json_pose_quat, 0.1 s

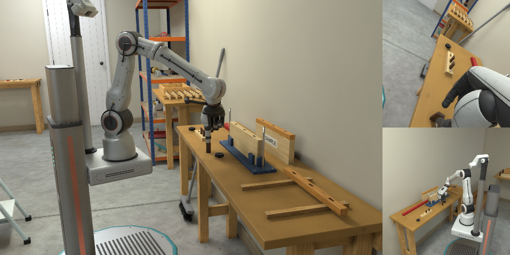R 431 -202 70, -1 0 -100, 50 87 0, 11, tips 21 45 176, 23 91 178, 8 62 106, -14 57 94, -30 56 85. Base. Camera -338 -1493 511, 45 86 -25, 88 -47 -2
{"arm": {"position": [0.431, -0.202, 0.070], "rotation": [0.003, -0.259, -0.966, -0.002], "gripper": 0.011, "thumb": [0.021, 0.045, 0.176], "index": [0.023, 0.091, 0.178], "middle": [0.008, 0.062, 0.106], "ring": [-0.014, 0.057, 0.094], "little": [-0.030, 0.056, 0.085]}, "base": [0.000, 0.000, 0.000]}

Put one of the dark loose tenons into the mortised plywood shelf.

{"arm": {"position": [0.430, -0.201, 0.057], "rotation": [0.002, -0.259, -0.966, -0.001], "gripper": 0.006, "thumb": [0.021, 0.048, 0.176], "index": [0.023, 0.087, 0.178], "little": [-0.029, 0.055, 0.084]}}
